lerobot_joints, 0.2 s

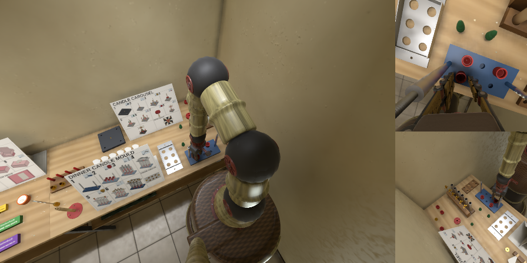R joints 1 18 53 107 -2 2 -21, 389 -6 867, 0 0 -100, 39 -92 0, 39. Torso joints 378. Base. Camera 39 163 1853, 45 -22 -87, -43 -90 0
{"j1.pos": 1.0, "j2.pos": 17.7, "j3.pos": 52.9, "j4.pos": 106.8, "j5.pos": -2.4, "j6.pos": 2.1, "j7.pos": -21.4, "grip.pos": 30, "t1.pos": 378.3, "forward.pos": 0.0, "left.pos": 0.0, "turn_left.pos": 0.0}

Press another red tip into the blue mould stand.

{"j1.pos": 1.0, "j2.pos": 11.2, "j3.pos": 49.4, "j4.pos": 111.9, "j5.pos": -0.6, "j6.pos": 7.1, "j7.pos": -23.1, "grip.pos": 35, "t1.pos": 378.4, "forward.pos": 0.0, "left.pos": 0.0, "turn_left.pos": 0.0}
